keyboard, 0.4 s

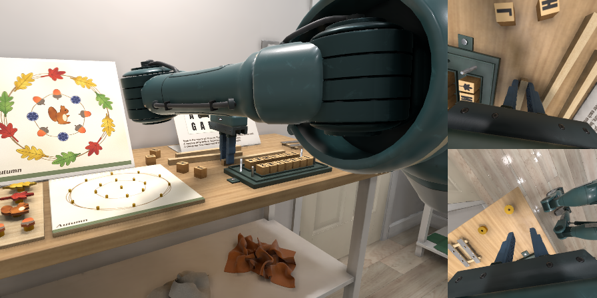R 381 142 776, 1 100 1, 23 1 -97, 32. L 12 215 749, 0 100 -1, -54 0 84, 18. Base. Camera 234, 0 25 97, 100 -2 0

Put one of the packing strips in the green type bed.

L> r9 x18
